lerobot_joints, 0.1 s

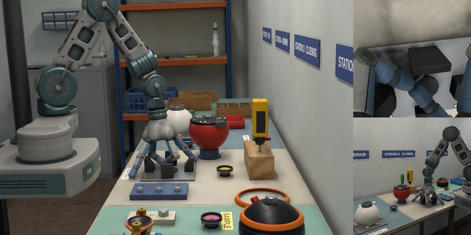R joints -95 70 26 131 10 20 71, 341 246 5, 11 -12 -99, 64 -75 16, 1, tips 0 -9 127, 117 0 145, 0 11 126, -117 0 144. Torso joints 578. Base. Camera 508 -1192 467, -8 98 -20, 100 8 -4
{"j1.pos": -95.3, "j2.pos": 70.1, "j3.pos": 25.6, "j4.pos": 131.1, "j5.pos": 9.6, "j6.pos": 20.5, "j7.pos": 71.3, "grip.pos": 1, "thumb_x.pos": 0.0, "thumb_y.pos": -9.3, "thumb_z.pos": 127.1, "index_x.pos": 116.6, "index_y.pos": 0.0, "index_z.pos": 144.5, "middle_x.pos": 0.0, "middle_y.pos": 10.7, "middle_z.pos": 126.4, "ring_x.pos": -116.8, "ring_y.pos": 0.0, "ring_z.pos": 144.4, "t1.pos": 578.2, "forward.pos": 0.0, "left.pos": 0.0, "turn_left.pos": 0.0}

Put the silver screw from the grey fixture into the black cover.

{"j1.pos": -95.2, "j2.pos": 69.8, "j3.pos": 23.5, "j4.pos": 131.2, "j5.pos": 9.8, "j6.pos": 22.6, "j7.pos": 71.0, "grip.pos": 0, "thumb_x.pos": 0.0, "thumb_y.pos": -8.3, "thumb_z.pos": 125.8, "index_x.pos": 109.6, "index_y.pos": 0.0, "index_z.pos": 149.5, "middle_x.pos": 0.0, "middle_y.pos": 9.0, "middle_z.pos": 124.9, "ring_x.pos": -109.8, "ring_y.pos": 0.0, "ring_z.pos": 149.4, "t1.pos": 578.3, "forward.pos": 0.1, "left.pos": 0.0, "turn_left.pos": 0.0}
